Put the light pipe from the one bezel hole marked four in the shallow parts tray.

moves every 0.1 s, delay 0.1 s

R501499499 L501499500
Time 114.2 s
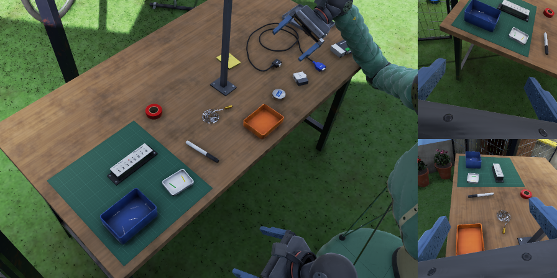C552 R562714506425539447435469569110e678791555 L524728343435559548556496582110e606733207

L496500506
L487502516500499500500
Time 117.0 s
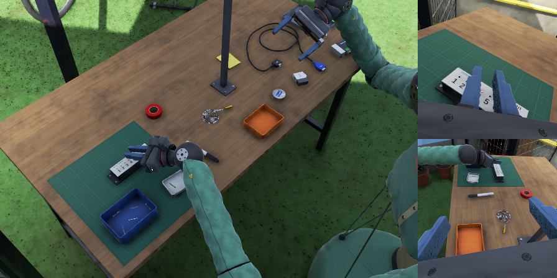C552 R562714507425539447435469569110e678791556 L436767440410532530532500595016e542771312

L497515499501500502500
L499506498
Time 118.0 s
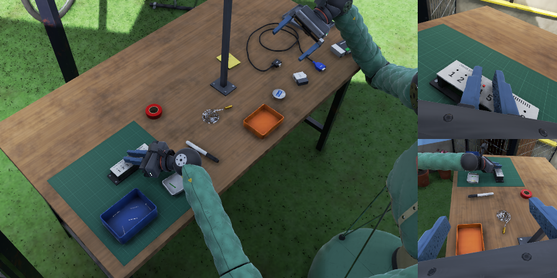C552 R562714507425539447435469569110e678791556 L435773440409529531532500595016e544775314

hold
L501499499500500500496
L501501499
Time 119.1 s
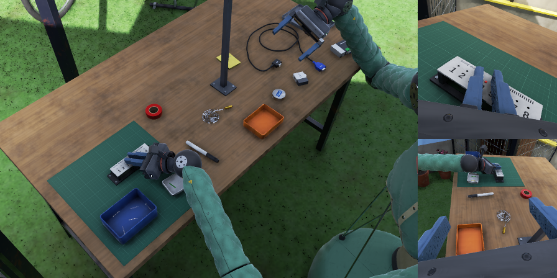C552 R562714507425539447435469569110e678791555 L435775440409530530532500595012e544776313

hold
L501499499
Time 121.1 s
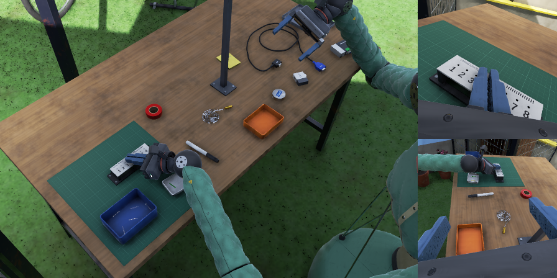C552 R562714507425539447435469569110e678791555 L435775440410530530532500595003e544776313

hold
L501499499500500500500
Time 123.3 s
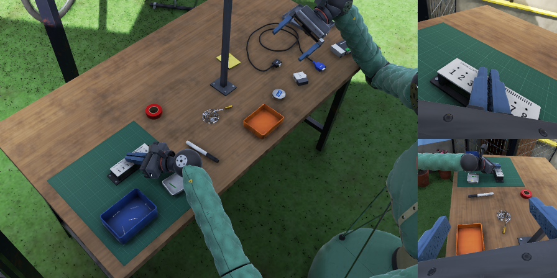C552 R562714506425539447435469569110e678791556 L435774440409529531532500595003e544775313

L501494499
L501493499
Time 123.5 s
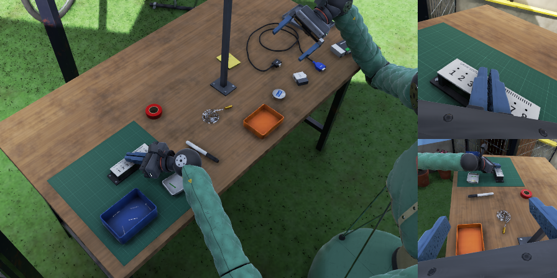C552 R562714507425539447435469569110e678791555 L435773440410530531532500595003e544775313

L501493499
L501493499
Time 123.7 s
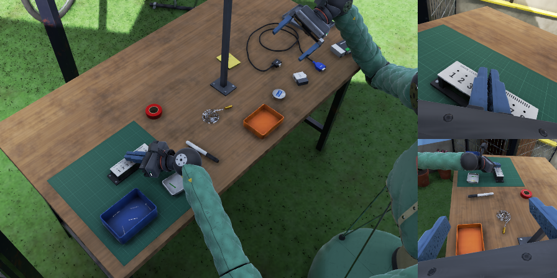C552 R562714506425539447435469569110e678791556 L435772440409529531532500595003e544775313

L501491499
L501489499
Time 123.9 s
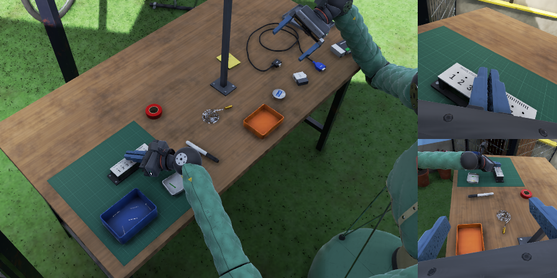C552 R562714506425539447435469569110e678791555 L435771440409529531532500595003e543774313

L501487499
L505485498500501499500
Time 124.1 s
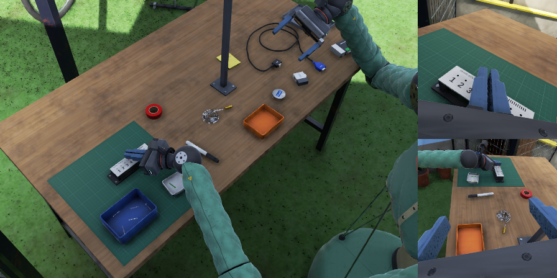C552 R562714507425539447435469569110e678791555 L435769440409529531532500595003e543773313

L511484496499503498500
L521485491497505495500
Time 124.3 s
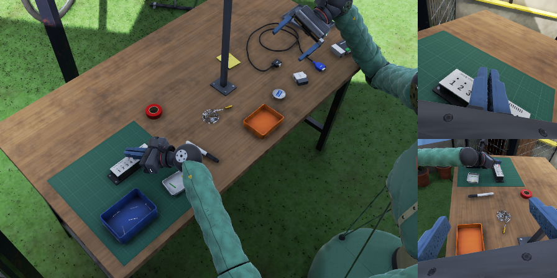C552 R562714507425539447435469569110e678791555 L436766440410530531533500594003e542772312

L530488486496508493500
L538491484495510491500
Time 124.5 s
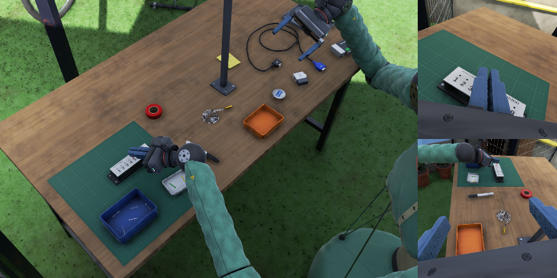C552 R562714506425539447435469569110e678791555 L441763438413535534537501593003e542770308

L541496483495511490500
L542500483494511489500e502488470
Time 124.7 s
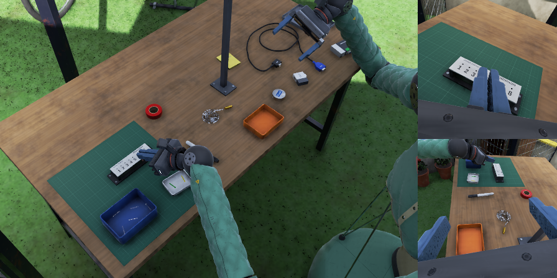C552 R562714506425539447435469569110e678791555 L449762435418541539544502590003e541766301

L542502482494511488500
L541506483493511488500
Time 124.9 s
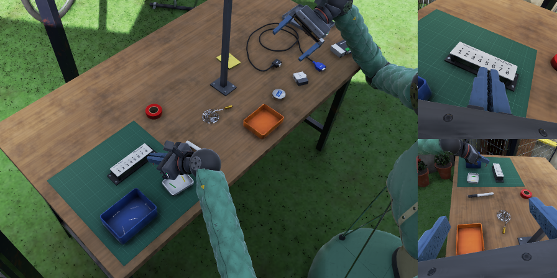C552 R562714506425539447435469569110e678791555 L458762431424549543550502586003e542764294

L539509483493510489500
L533513487494508490500
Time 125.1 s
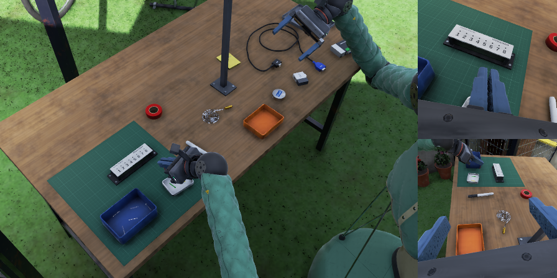C552 R562714506425539447435469569110e678791555 L466764428432557546557502582003e543761287

L525514490495507491500
L516514493496504493500
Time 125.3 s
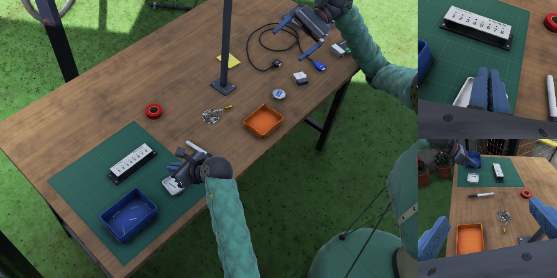C552 R562714506425539447435469569110e678791555 L472767425438563547561501579003e544759283

L509512496497502495500
L504508498
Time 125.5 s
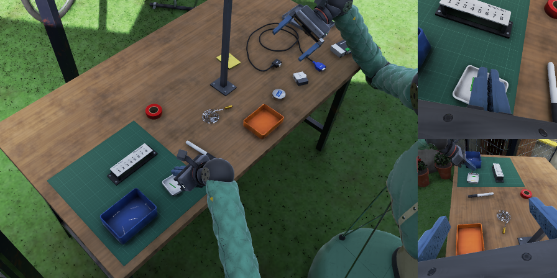C552 R562714506425539447435469569110e678791555 L475770424442567547563500577003e544758281

hold
hold
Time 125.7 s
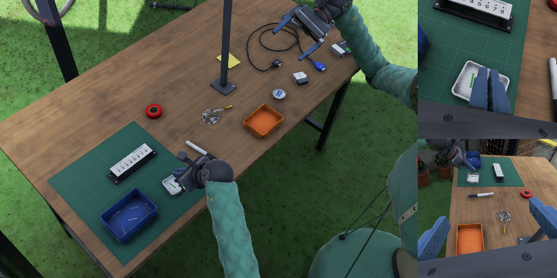C552 R562714507425539447435469569110e678791555 L476772424444568546564500577003e544758280

hold
L501498499
hold
L501498499
hold
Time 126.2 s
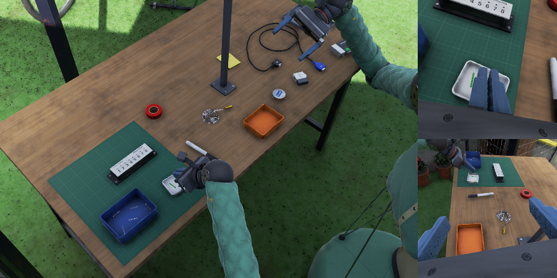C552 R562714507425539447435469569110e678791555 L476772424444568546564500577003e544758280

hold
L501503500500500499500
L500508500499500499500
L500511500498500498500
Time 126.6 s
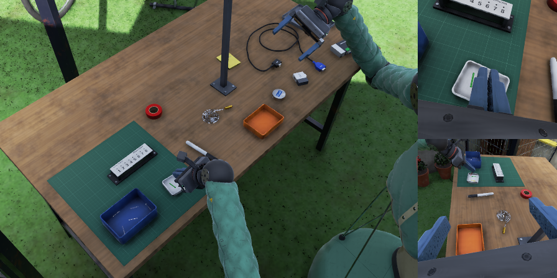C552 R562714507425539447435469569110e678791555 L476772424444569546564500577003e544758280

L500510500497500497500
L499508501497500496500
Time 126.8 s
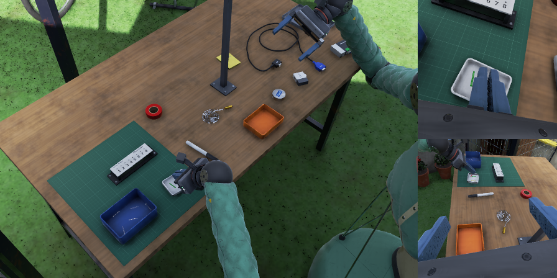C552 R562714507425539447435469569110e678791555 L475775424445570545564500577003e544759281

L498506502497500496500
L497505503497500496500
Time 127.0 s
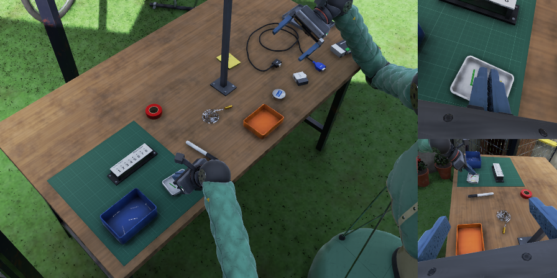C552 R562714507425539447435469569110e678791555 L475777424447573544564500577003e544758282

L497505503497500496500
L497506502497500496500
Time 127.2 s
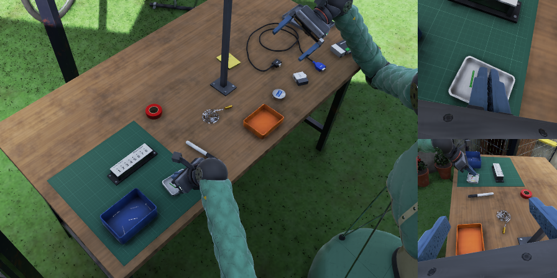C552 R562714507425539447435469569110e678791555 L474778425448574543564500577003e542757284

L497505502497500497500e497502512
L498504502498500498500
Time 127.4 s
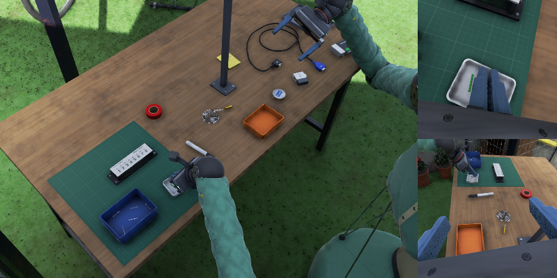C552 R562714507425539447435469569110e678791555 L473780426451578540564500577003e542757286

L499504501499500498500
L500503500499500499500
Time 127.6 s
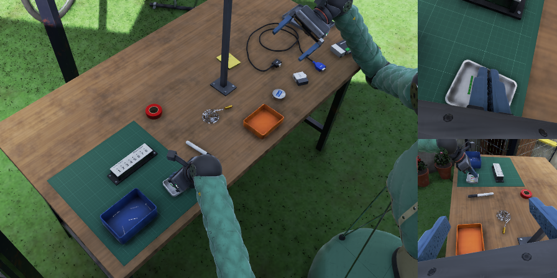C552 R562714506425539447435469569110e678791555 L473781426453579539564500577003e541757288

hold
hold
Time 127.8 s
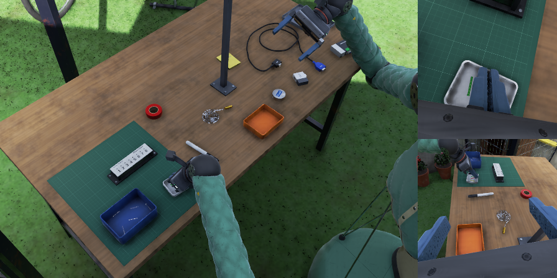C552 R562714507425539447435469569110e678791555 L472782427454580538564500577003e541757288

hold
L500498499500500500510
L500498499500500500508
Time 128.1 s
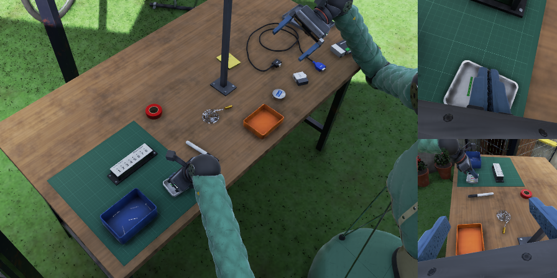C552 R562714507425539447435469569110e678791555 L472782427453580538564500577003e541757288

hold
hold
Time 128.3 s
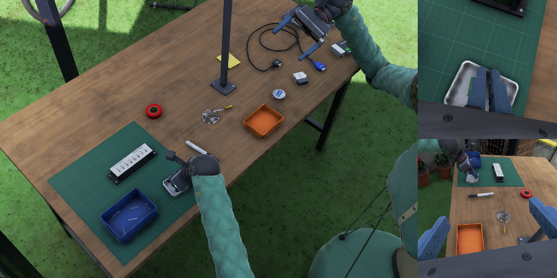C552 R562714507425539447435469569110e678791555 L472782427454580538564500577013e541757289

L502493499
L502485498
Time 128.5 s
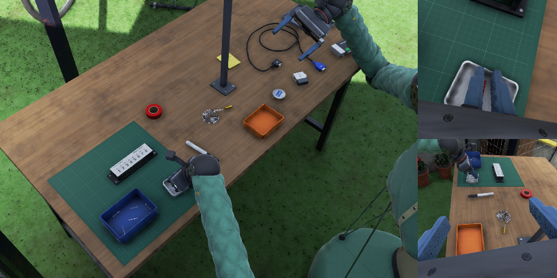C552 R562714507425539447435469569110e678791555 L472782427454580538564500577011e541757289

L505474496502500502540
L509465492503500503540
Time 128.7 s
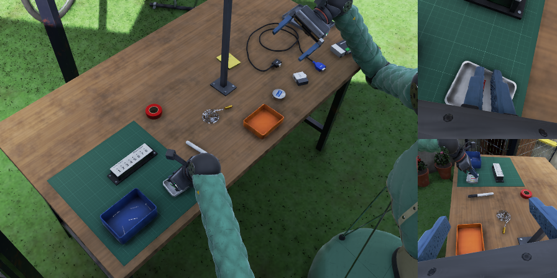C552 R562714507425539447435469569110e678791555 L472780426454580538564500577011e540756288

L515460488503500504540
L519459484504500505540
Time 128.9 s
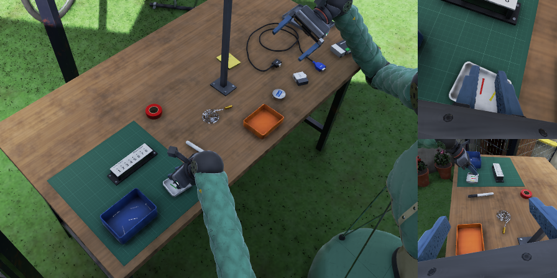C552 R562714507425539447435469569110e678791555 L474773425452578540564500577034e541754286

L520464483505500506540
L518470485505500505540
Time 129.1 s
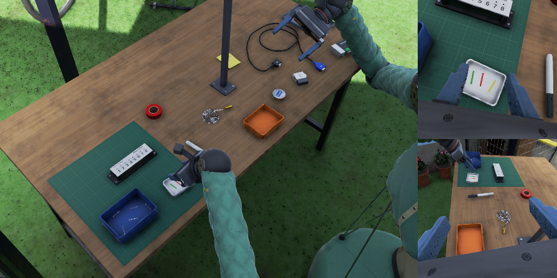C552 R562714506425539447435469569110e678791555 L478765422449575542564500577054e541751281

L515477488504500504534
L512483490503500504500
